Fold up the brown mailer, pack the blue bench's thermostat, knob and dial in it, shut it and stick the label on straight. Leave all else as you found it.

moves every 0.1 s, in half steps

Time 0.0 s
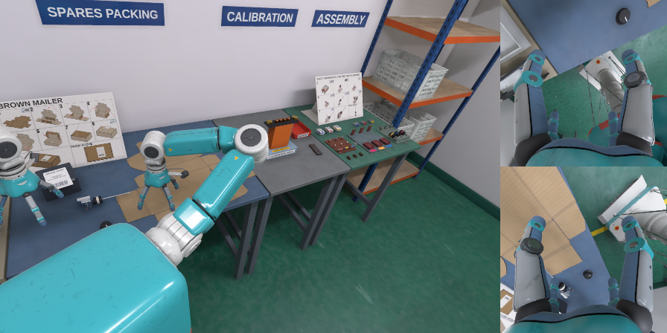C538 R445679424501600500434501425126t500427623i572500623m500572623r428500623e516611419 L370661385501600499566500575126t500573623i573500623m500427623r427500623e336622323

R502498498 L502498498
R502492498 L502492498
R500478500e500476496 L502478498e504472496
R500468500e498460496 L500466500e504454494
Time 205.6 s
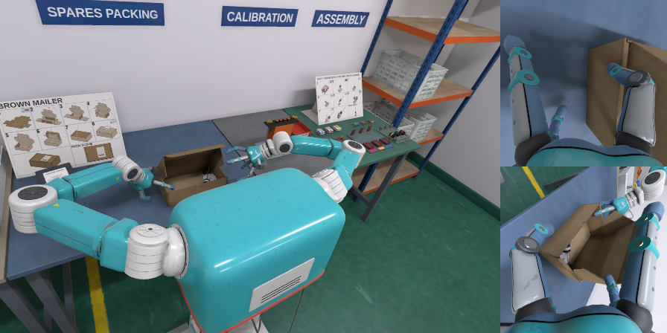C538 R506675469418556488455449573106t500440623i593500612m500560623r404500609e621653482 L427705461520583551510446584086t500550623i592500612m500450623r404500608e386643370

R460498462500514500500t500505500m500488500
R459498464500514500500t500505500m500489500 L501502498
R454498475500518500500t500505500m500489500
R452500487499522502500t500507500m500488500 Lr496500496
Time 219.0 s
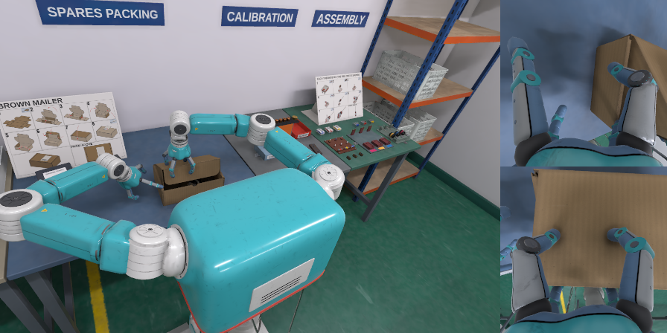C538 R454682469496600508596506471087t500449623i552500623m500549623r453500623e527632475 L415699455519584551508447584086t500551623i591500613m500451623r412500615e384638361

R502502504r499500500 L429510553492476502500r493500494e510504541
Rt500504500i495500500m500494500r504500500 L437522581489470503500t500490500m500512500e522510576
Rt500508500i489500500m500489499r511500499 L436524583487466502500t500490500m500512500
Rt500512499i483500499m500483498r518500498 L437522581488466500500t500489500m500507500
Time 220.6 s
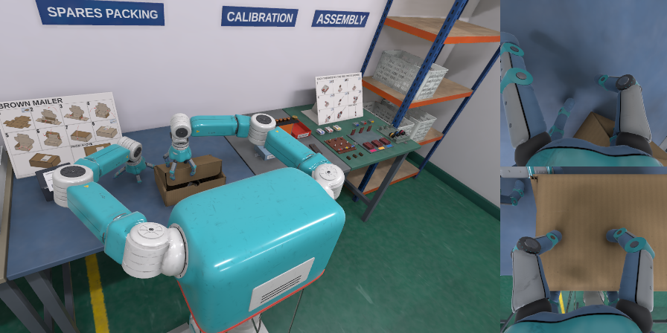C538 R455684468494599512595510472086t500451623i550500623m500551623r449500623e528632476 L408710482496593538464464586045t500529623i596500609m500471623r407500612e398643393

R513530478527502514500r499500501 Lr494500494
R511524481527500517500m500498500r501500501
R509512482509500508500i497500500 Lr495500495
R510502483487500494500m500497500r503500500 Lr495500494
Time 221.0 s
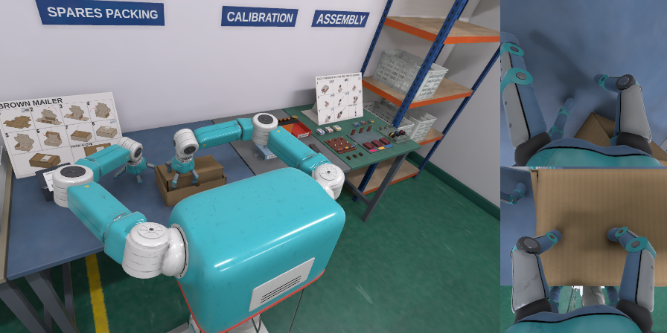C538 R457689464487596524594519473088t500450623i553500623m500552623r448500623e530633478 L408710482496593538465463586045t500529623i596500609m500471623r405500610e398643393

R509498485470500484500i495500500m500496500r503500500
R507500488460500478500i494500501m500495500r504500500 Lr495500494
R503504490456500476500i493500501m500497500r502500500 Lr496500496
R502508492456500476500m500499500 L497494498r498500498
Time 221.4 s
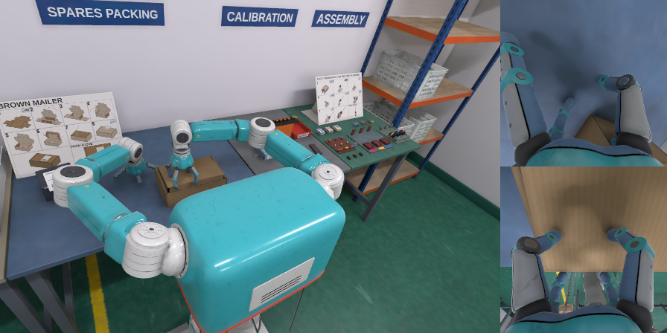C538 R458690461503600495596495471084t500451623i550500623m500548623r451500623e528636476 L408710482496593538466463586045t500529623i596500609m500471623r403500608e398643392

R502512497468500483500i494500501 L470478491r499500499
R501516498482500491500m500501500 L443456482
R502518497490500497500 L440432468
R502518497 L451418461r499500499
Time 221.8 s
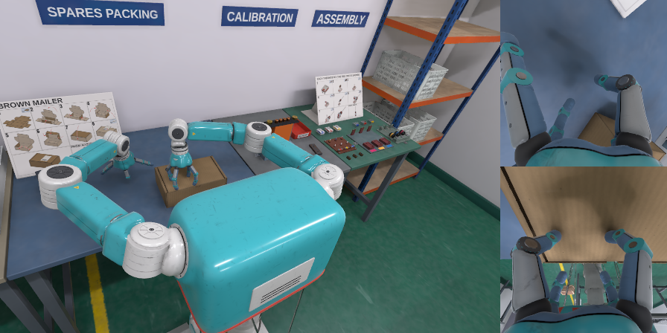C538 R459692461510598483595486472084t500451623i547500623m500549623r451500623e525640474 L397700477496592538466463586045t500529623i596500609m500471623r404500609e394639387

R502520497 L473442472
Ri498500501 Lr499500499
hold
Ri499500502 L499498502
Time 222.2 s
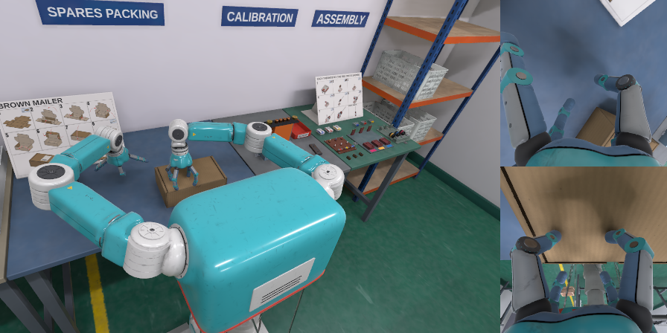C538 R459692461509598484595487472084t500451623i548500622m500549623r451500623e525640474 L395695475496592538466463586045t500529623i596500609m500471623r404500609e392635383

hold
Rt500500501
L499500502
Ri500500502 L496500502
hold
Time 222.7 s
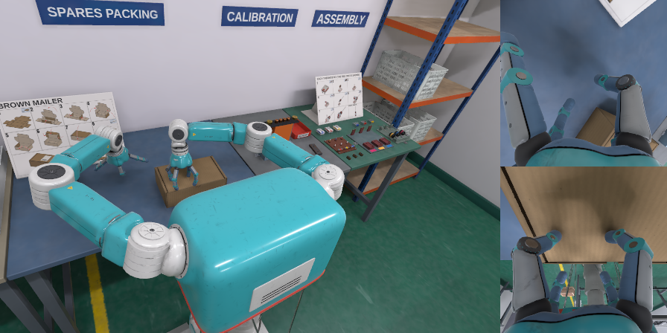C538 R459692461509598484595487472084t500451623i548500623m500549623r451500623e525640474 L395695475496592538466463586045t500529623i596500609m500471623r404500609e392635383

hold
Rt500500501i501500502
hold
hold
Ri502500502
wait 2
Rt500500499i503500502
R501508498t500498499i505500501m500502500r498500500 L486496492502500501500t500496500m500505500r499500499
R501482498i506500501 L456486471503502502500
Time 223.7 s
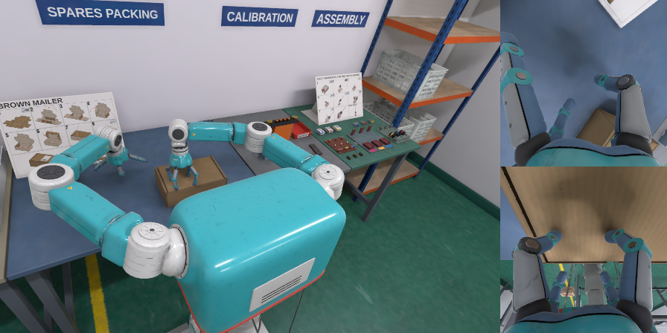C538 R458692461509598484595486472085t500451623i548500623m500549623r451500623e525640474 L394695474495592538466463586044t500529623i596500609m500472623r404500609e391635382

R508458510497500501500t500506500i494500500m500493500r506500500 L428478452514504504500t500496500m500505500
R525448541507500504500t500513500i491500499m500488500r512500500 L422474444533510508500t500496500m500505500r499500499e460492399
R540454566514500508500i491500499m500488500 L423476442545514511500t500496500
R543460575515500509500t500510500i489500499m500489500r511500500 L425478443549516511500t500494498i499500501m500509496r500500499
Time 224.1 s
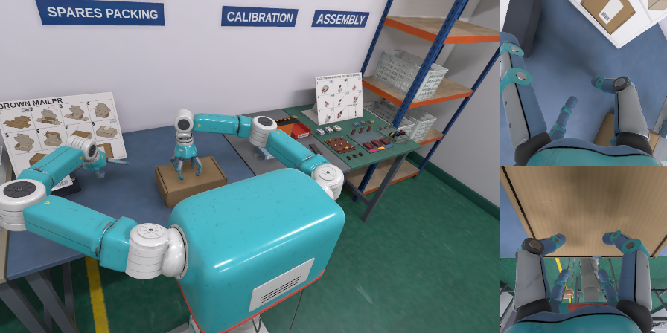C538 R463683469507599488595490471067t500460623i543500623m500541623r459500623e531635479 L377690464494582557474443578033t500523623i596500609m500477623r405500610e384634362

R542464574515500509500t500509498i485500497m500486497r514500497 L426478444548516513500t500499500i500500499m500501500r499500499
R537466567515500509500t500501500i499500500m500499500r502500500 L431480447547514512500t500496499i499500500m500507498r499500499
R535468563515500507500t500502500i498500500m500497500r503500500 L437482453542512511500t500491496i497500503m500513494r501500500
R533472557513500506500t500499501i501500501m500503501r498500501 L446492454538512511500t500500501i501500499m500498501r497500497
